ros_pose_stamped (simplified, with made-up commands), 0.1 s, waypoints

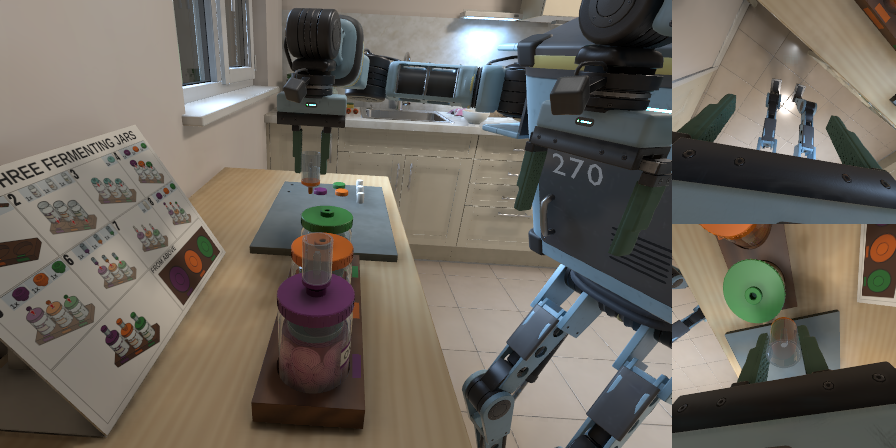R 520 -246 220, 1 0 -100, 92 -40 1, 33. L 336 107 244, 0 0 -100, 0 -100 0, 110. Base. Camera 725 355 396, -36 -84 -41, -93 37 5
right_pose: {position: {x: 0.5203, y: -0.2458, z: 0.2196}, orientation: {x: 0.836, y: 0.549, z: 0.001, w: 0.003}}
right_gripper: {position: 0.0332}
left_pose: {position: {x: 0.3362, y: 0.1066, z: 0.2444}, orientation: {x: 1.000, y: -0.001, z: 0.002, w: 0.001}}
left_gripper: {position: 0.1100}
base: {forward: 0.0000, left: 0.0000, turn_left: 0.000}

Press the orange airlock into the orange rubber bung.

right_pose: {position: {x: 0.5416, y: -0.1499, z: 0.2224}, orientation: {x: 0.838, y: 0.546, z: 0.005, w: -0.002}}
right_gripper: {position: 0.0000}
left_pose: {position: {x: 0.3364, y: 0.1073, z: 0.2450}, orientation: {x: 1.000, y: 0.000, z: 0.000, w: 0.000}}
base: {forward: -0.0007, left: 0.0000, turn_left: 0.000}
